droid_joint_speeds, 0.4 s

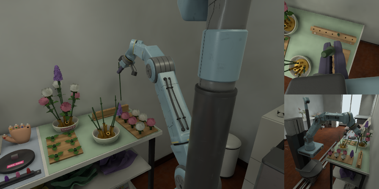R joints 12 36 -8 52 13 74 -69, 745 -106 302, 60 26 -75, 41 -91 1, 4. Torso joints 357. Base. Camera -179 392 534, 76 -55 -35, -59 -81 0

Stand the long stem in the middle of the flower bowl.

[-0.08, -0.57, 0.09, 0.69, 0.02, -0.10, -0.11, 1.00, 0.000, 0.000, 0.000, 0.000]
